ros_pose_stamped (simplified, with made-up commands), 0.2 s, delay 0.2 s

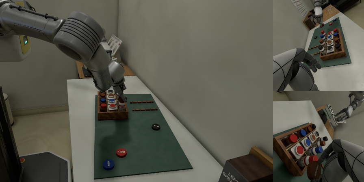R 577 -183 163, 43 -2 -90, 4 100 0, 26, tips 13 19 134, 17 75 135, 7 48 68, -11 47 60. L 573 309 212, 0 0 -100, -34 94 0, 60, tips 12 -13 134, 26 -89 136, 7 -89 135, -11 -44 71. Base. Camera 310 -1050 636, 33 84 -43, 94 -34 7
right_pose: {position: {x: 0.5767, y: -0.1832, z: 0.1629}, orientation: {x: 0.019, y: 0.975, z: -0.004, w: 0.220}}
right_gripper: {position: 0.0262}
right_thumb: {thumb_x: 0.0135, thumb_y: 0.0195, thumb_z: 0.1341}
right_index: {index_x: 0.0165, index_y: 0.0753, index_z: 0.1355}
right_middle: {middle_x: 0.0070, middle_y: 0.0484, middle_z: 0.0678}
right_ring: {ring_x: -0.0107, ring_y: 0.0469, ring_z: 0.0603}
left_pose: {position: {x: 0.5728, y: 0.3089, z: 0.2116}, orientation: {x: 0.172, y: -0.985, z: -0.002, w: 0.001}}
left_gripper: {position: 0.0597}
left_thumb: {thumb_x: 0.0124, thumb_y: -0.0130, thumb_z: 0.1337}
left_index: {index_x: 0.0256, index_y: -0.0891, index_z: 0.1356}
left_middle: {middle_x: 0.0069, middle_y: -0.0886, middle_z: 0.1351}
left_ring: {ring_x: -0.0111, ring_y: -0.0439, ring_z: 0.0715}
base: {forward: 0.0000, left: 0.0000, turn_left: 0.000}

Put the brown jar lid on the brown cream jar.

right_pose: {position: {x: 0.5653, y: -0.0789, z: 0.1630}, orientation: {x: -0.185, y: 0.959, z: 0.040, w: 0.211}}
right_gripper: {position: 0.0110}
right_thumb: {thumb_x: 0.0135, thumb_y: 0.0347, thumb_z: 0.1319}
right_index: {index_x: 0.0179, index_y: 0.0607, index_z: 0.1323}
right_middle: {middle_x: 0.0070, middle_y: 0.0482, middle_z: 0.0675}
right_ring: {ring_x: -0.0107, ring_y: 0.0470, ring_z: 0.0603}
left_pose: {position: {x: 0.5732, y: 0.3094, z: 0.2112}, orientation: {x: 0.172, y: -0.985, z: 0.000, w: 0.001}}
left_gripper: {position: 0.0598}
left_thumb: {thumb_x: 0.0127, thumb_y: -0.0129, thumb_z: 0.1337}
left_index: {index_x: 0.0255, index_y: -0.0894, index_z: 0.1353}
left_middle: {middle_x: 0.0066, middle_y: -0.0889, middle_z: 0.1348}
left_ring: {ring_x: -0.0111, ring_y: -0.0439, ring_z: 0.0716}
